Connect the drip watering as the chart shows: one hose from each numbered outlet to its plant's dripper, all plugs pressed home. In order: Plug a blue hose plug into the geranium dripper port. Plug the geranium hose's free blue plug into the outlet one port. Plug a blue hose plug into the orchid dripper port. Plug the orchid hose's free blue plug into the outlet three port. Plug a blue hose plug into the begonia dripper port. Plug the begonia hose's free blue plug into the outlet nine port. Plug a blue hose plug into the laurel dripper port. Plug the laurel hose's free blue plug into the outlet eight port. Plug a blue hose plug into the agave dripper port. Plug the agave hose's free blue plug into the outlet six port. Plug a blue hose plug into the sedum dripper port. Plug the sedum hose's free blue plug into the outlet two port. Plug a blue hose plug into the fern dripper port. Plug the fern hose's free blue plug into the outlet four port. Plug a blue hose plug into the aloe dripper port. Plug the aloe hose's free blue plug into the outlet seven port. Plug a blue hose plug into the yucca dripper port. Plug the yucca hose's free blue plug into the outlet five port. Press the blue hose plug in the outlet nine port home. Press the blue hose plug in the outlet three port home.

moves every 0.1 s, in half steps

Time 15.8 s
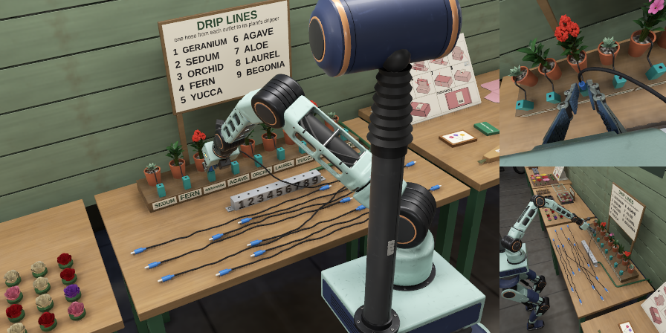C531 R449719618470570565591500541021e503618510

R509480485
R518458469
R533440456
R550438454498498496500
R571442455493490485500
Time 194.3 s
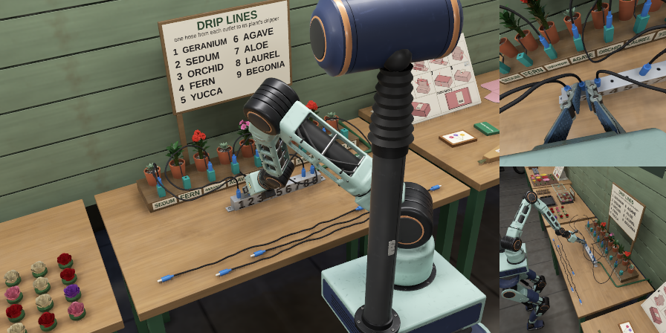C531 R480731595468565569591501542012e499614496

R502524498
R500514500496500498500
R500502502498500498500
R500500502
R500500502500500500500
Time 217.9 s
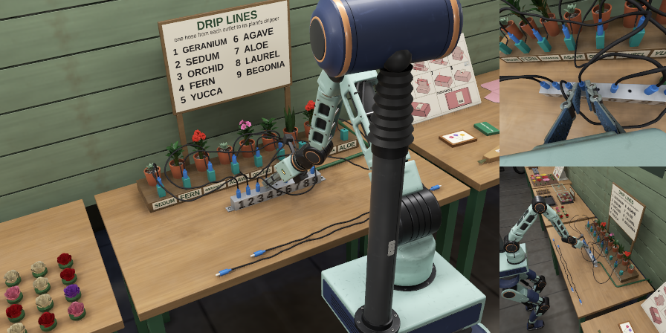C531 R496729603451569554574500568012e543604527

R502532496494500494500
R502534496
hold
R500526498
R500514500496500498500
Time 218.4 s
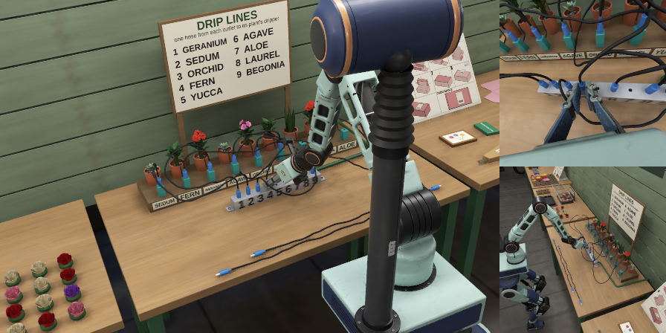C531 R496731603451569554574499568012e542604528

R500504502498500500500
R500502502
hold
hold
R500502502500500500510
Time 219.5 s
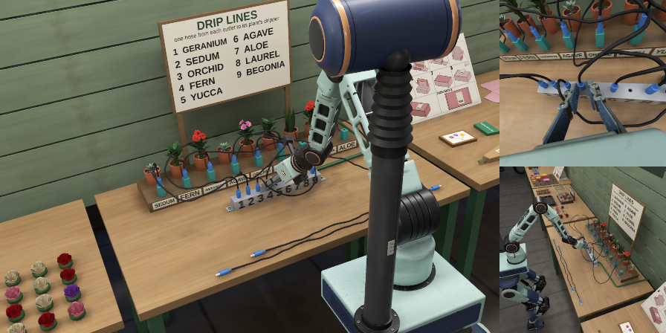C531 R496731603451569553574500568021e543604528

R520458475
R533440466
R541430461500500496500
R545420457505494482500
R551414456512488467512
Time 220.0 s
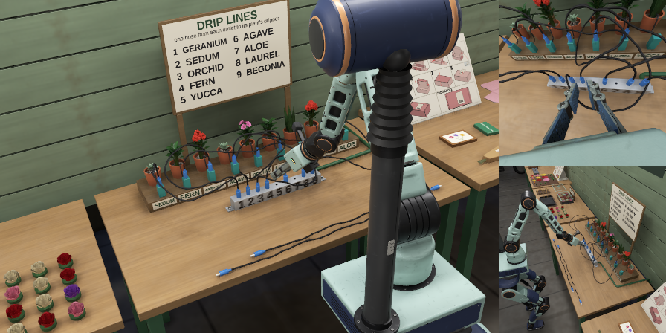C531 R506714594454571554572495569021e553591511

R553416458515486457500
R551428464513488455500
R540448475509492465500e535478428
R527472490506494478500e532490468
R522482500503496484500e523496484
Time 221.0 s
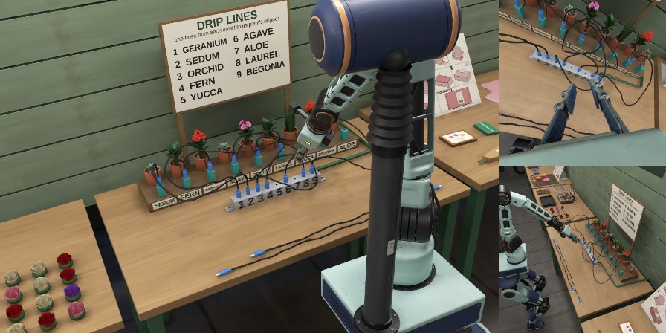C531 R523692585483578560551455573033e563581482

R559470490505494460500
R581472492504492448500
R590482497502492444500
R594498507500494444500
R595510511496496444500
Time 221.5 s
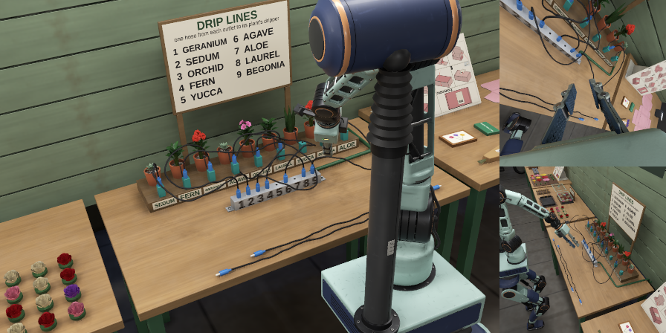C531 R544687583515577562520436574033e561580475

R595520515490496445500
R595530519486496447500
R599540519482496449500
R599546519479494454500e535526599
R595550519475492460500
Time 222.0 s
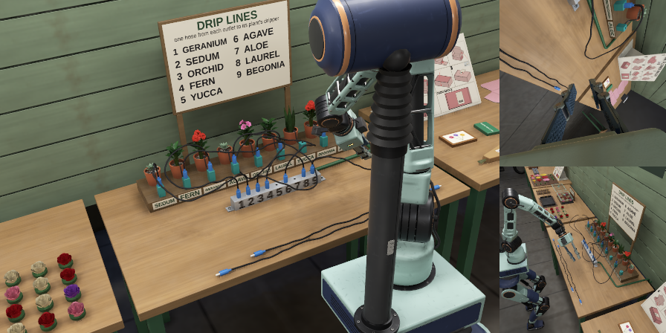C531 R570696588548570552487447583033e568584498

R597556517471490464500
R595560517468488468500
R595564515466488473500
R593568513466486477500
R593572511467486484500e546548560
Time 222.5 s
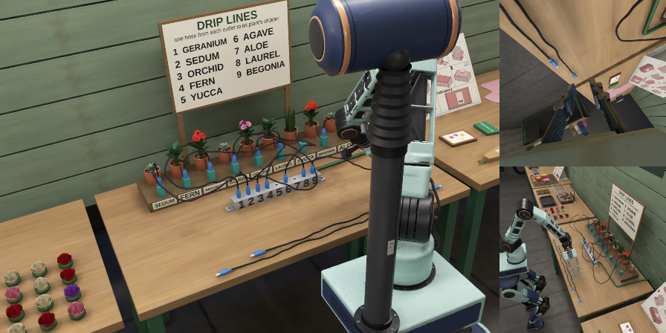C531 R597712592563568537466482592033e577595519

R584572506473486488500e546546552
R572570503480488493500e539542543
R552562504488492497500e529538536
R534552504e522534530
R520536503
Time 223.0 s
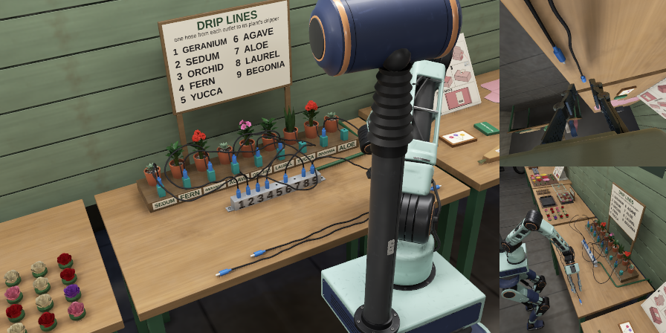C531 R615730594565570530458500591033e587606531

hold
R502502500500500500500
R500500500
hold
hold
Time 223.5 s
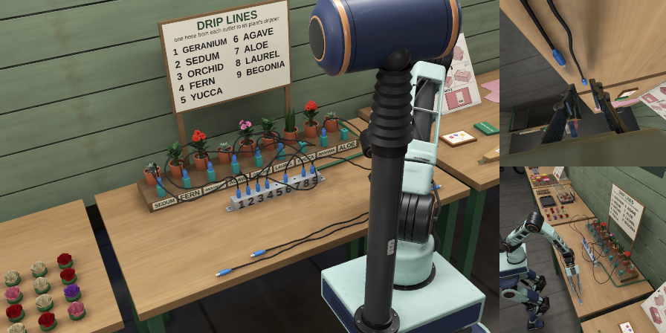C531 R616732594565570530458500591033e588608532

hold
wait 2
R517506511
R534514523502500500488
R540520523
R535520517
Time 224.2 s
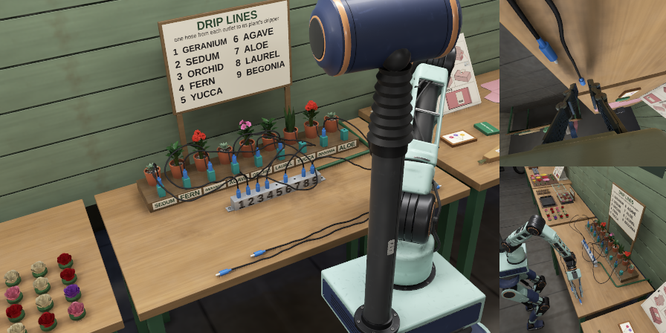C531 R623735598565570530458499591021e591611534

R525518512
R517520509
R510518505
R504514500
R500506500
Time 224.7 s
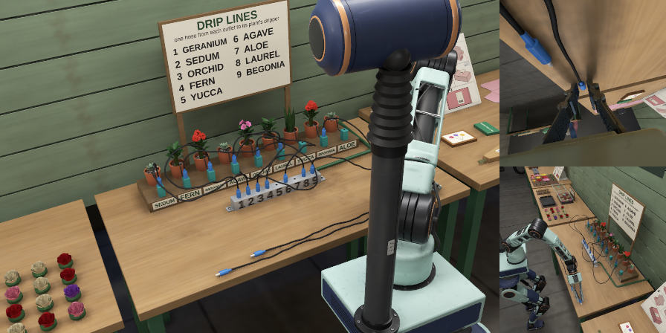C531 R626740599565570531458499591021e593615536

hold
hold
R498502500500500500479
hold
hold
hold
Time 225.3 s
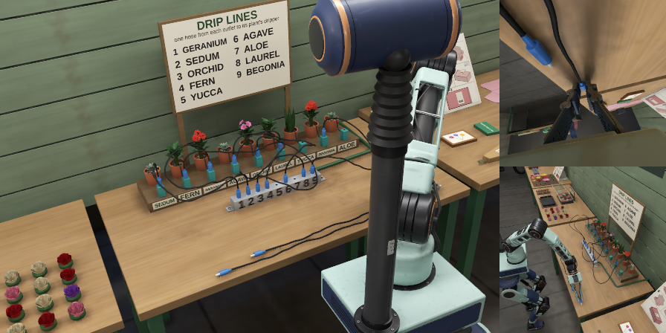C531 R626740599565569531458499591013e593615537

hold
hold
hold
hold
R500476498e503484482
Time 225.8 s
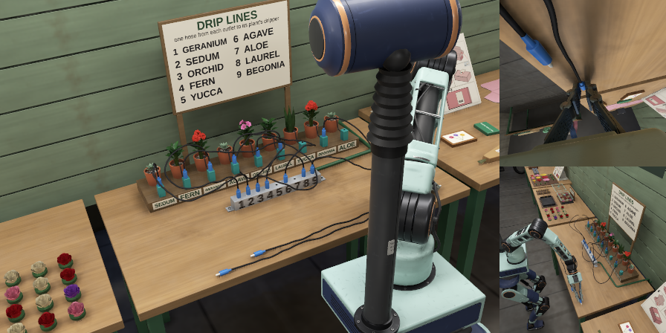C531 R626740599565570531458499591012e593615537

R500448496500500502500e498464466
R496424500502504506500e492446451
R487412509503508514500e490442445
R478406526504516524500e494448441
R469404542508522533500e502462448
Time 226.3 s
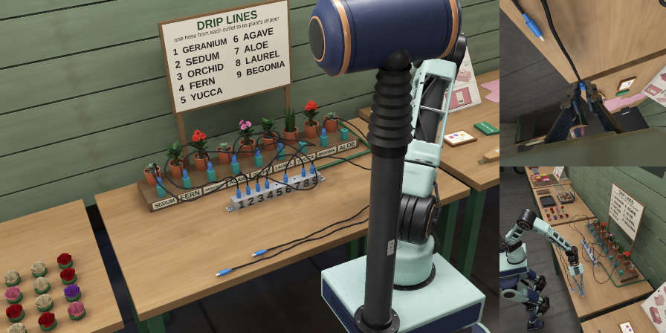C531 R622717602557577528467491594012e591602523

R462412553509524539500e513480463
R458420559509526543500
R457432563509528547500
R455440567510528549500
R455452567513528547500
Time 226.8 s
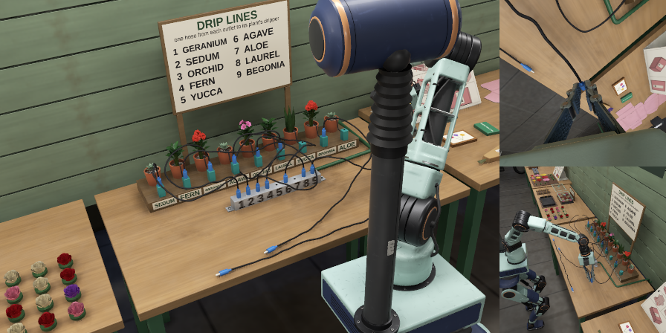C531 R610697619527593524500475597012e597601519

R453460569512530549500
R453468571512530549500
R455478571512530549500
R451484573512530549500e532550534
R448490574512530549500
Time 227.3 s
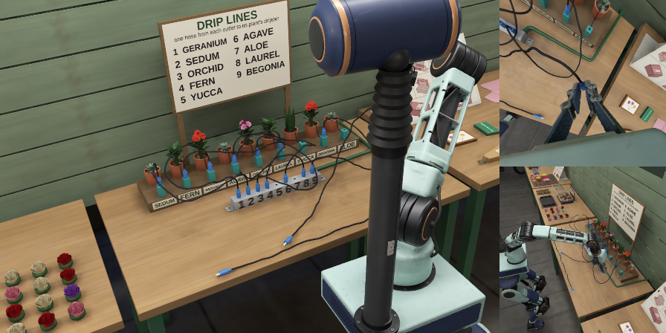C531 R597690638491594532539474588012e604612528

R448500574510530549500
R444506578512530549500
R442516580513530547500
R440524582511528545500
R438538582511526541500
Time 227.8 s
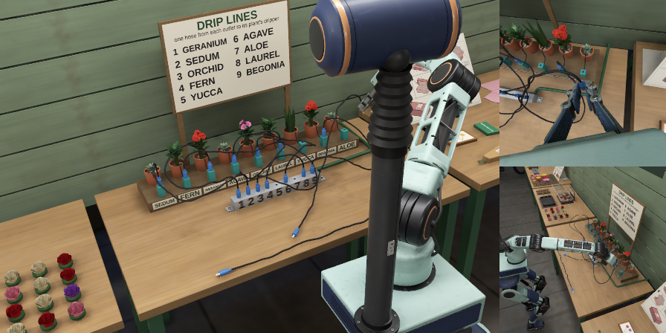C531 R581694660463580547570491571012e608628538

R438552580509524537500
R449562562508516525500
R463570545505508512500
R480564525
R491554509
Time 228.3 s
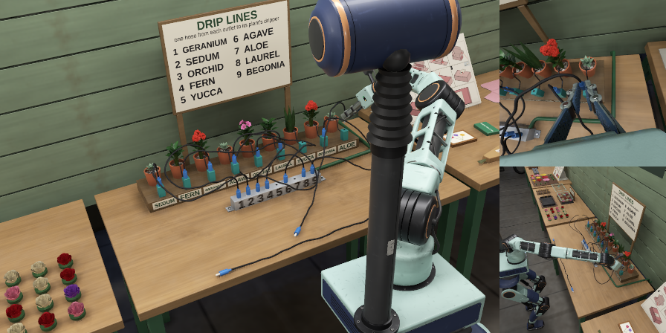C531 R571711673456571554577500564012e604645548

R498530502
R498510500
hold
hold
hold
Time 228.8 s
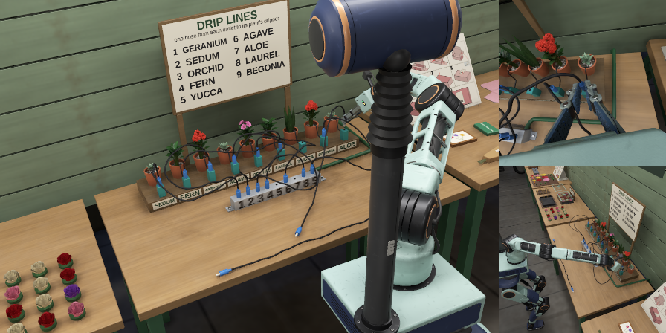C531 R571713673456572554577499564012e604647549

hold
hold
hold
hold
hold
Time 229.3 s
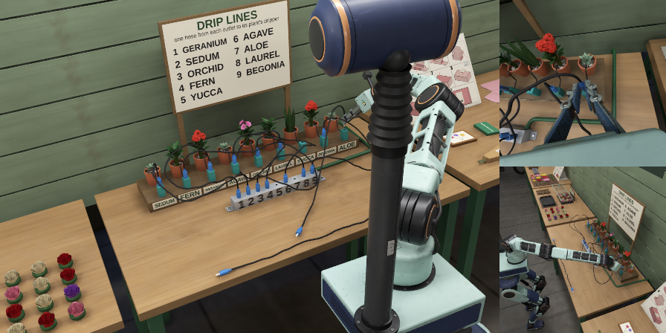C531 R571713673456572554577499564012e604647549

hold
R500502500
R502508500
R502516500500500502500
R502518500
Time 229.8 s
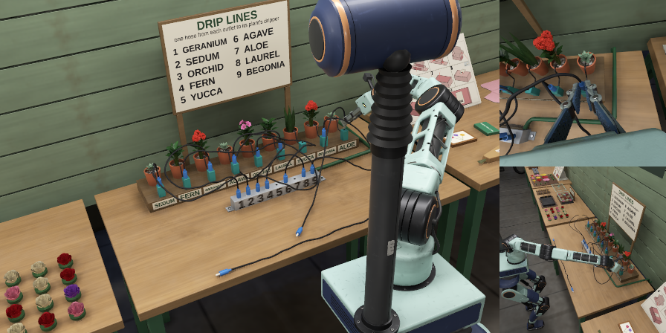C531 R571716673455571554577500564012e605648549

R500516500
R500518498498500500500
R500522498
R500530496496500498500
R500534496494500496500
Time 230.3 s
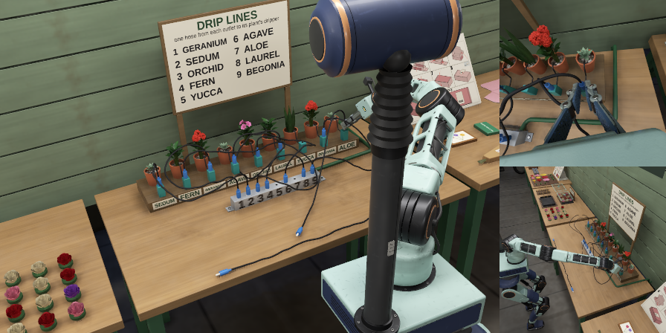C531 R571719673455571555577500563012e605650549

R500536496
R500540494492500495500
R500536496
R500530496
R500518498496498498500
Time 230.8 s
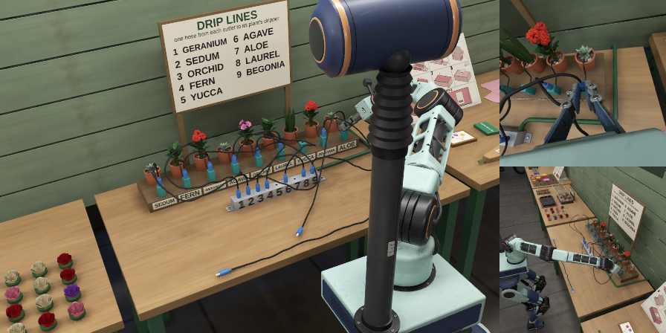C531 R571720673456571554578500563012e604651550

R500504500500498500500
R500502500
R500500500
hold
hold
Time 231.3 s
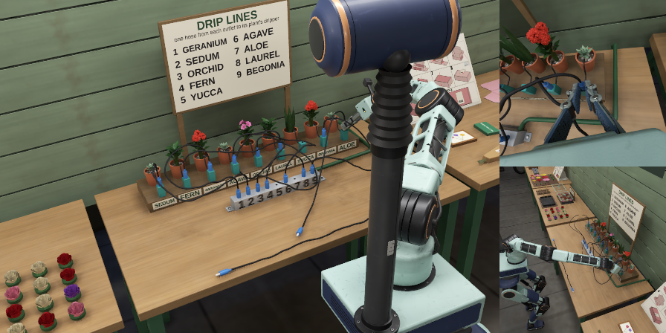C531 R571720673456571554577500564012e605651549

hold
R500500500500500500510
R500500500500500502509
hold
hold
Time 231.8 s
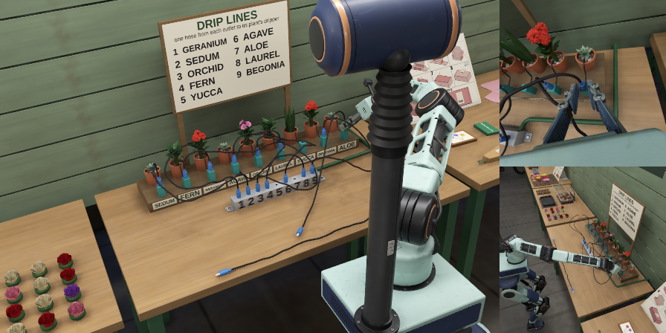C531 R571720673455571554577501564021e605651549

hold
hold
R509482489
R520460477e528466476
R529438466e535450464
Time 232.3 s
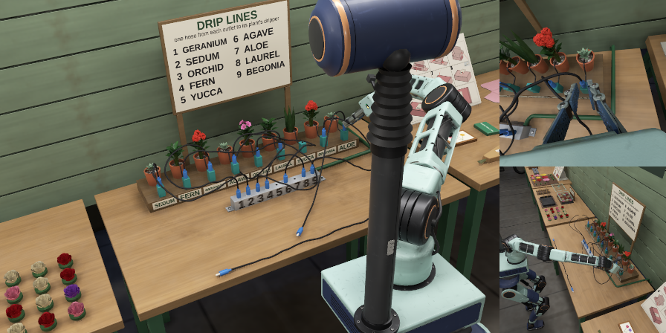C531 R574714670455571554577500563021e608647547

R529430458498500498500e529438458
R530416448488504493500e507418458
R528406440479510488513e481404462
R519408435473514484500
R511414431467516480500
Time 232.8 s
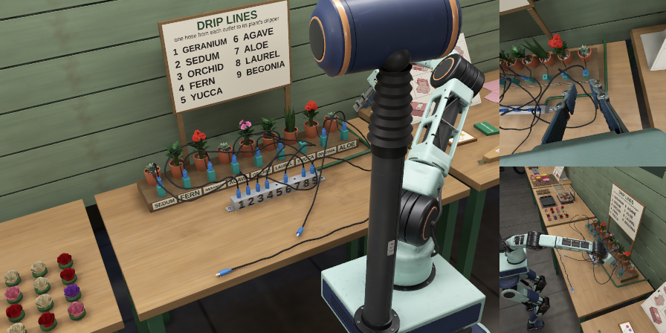C531 R581690654467582546583501556034e608624535

R496422419463520479500
R478438412461522479500
R458464411461524479500
R444486414461526481500
R436506417461528483500
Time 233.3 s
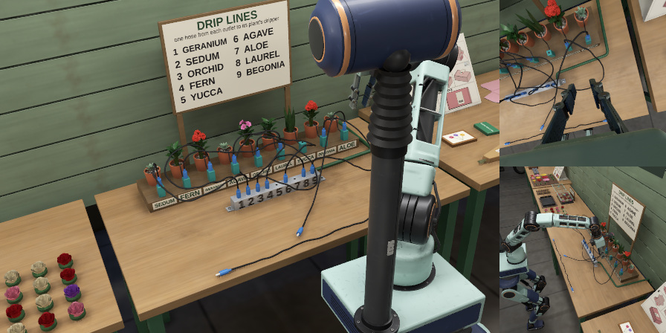C531 R571679630491598520594501534034e589606529

R432518421459530485500
R429528425459532487500e448514530
R427538426461532489500
R429544427460532493500
R431546429460532495500
